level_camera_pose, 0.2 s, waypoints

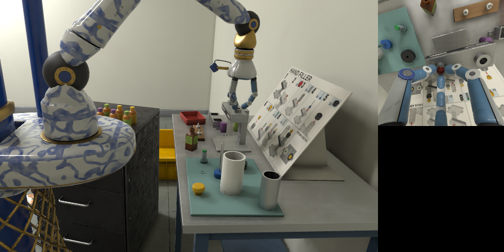R 176 269 945, 0 100 0, 64 0 77, 20, tips 0 -19 146, 15 9 145, -15 8 146. Base. Camera 1234, 2 35 94, 100 -5 0
R544567486500600500564500577020t500500500i500500500m500500500 B500500500

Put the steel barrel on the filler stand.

R544567486500600500564500577024t500499500i502501500m497502501
